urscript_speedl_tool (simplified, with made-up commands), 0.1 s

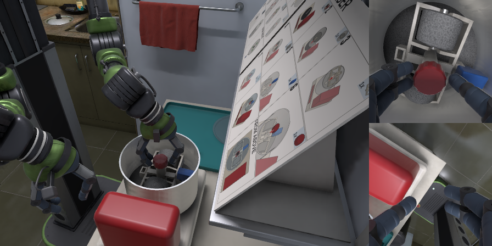R -239 474 331, 0 100 0, -91 0 -40, 35, tips 0 -27 145, 12 25 146, -12 25 146. L -65 544 510, 0 100 0, 100 0 -4, 45, tips 0 32 146, 12 -30 147, -12 -30 147. Base. Camera 1556, 0 63 77, 100 0 0

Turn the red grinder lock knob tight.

right: speedl(in_tool([0.000, 0.000, 0.000, 0.00, 0.00, 0.00]), a=5)
right: rq_move(184)
right: set_thumb([0.000, 0.000, 0.000])
right: set_index([0.000, 0.000, 0.000])
right: set_middle([0.000, 0.000, 0.000])
left: speedl(in_tool([0.004, 0.002, 0.002, -0.02, 0.02, -0.70]), a=5)
left: rq_move(163)
left: set_thumb([0.000, 0.000, 0.000])
left: set_index([0.000, 0.000, 0.000])
left: set_middle([0.000, 0.000, 0.000])
set_base([0.000, 0.000, 0.00])
